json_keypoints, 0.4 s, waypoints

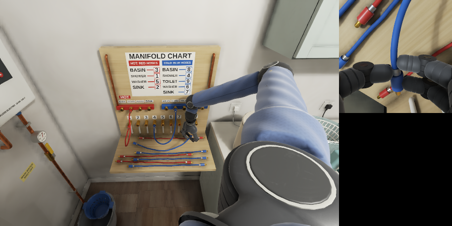R 554 -791 102, 7 -15 -99, 100 -5 7, 7, tips 0 -15 158, 15 10 160, -15 20 160. Base. Head -48 37. Camera 113 -77 966, 53 -59 -60, -74 -67 0
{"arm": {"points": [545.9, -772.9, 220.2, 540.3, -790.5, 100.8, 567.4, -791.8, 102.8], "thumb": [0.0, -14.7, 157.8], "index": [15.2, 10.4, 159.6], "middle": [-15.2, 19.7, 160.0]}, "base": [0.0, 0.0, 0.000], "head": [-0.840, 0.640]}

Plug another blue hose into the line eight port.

{"arm": {"points": [555.9, -782.0, 245.9, 555.0, -801.2, 127.1, 574.4, -796.5, 127.8], "thumb": [0.0, -1.9, 149.6], "index": [15.2, -0.4, 153.5], "middle": [-15.2, 7.3, 154.1]}}
